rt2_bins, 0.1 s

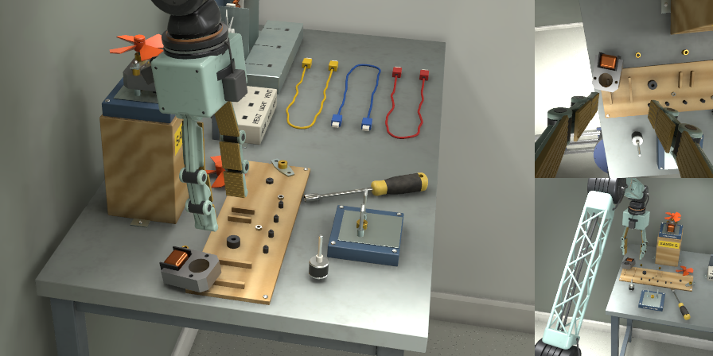R 881 -125 140, -13 1 -99, -23 -97 2, 86. Camera 623 938 841, 15 -84 -52, -98 -19 2

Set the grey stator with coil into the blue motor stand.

0 139 135 119 128 129 127 131
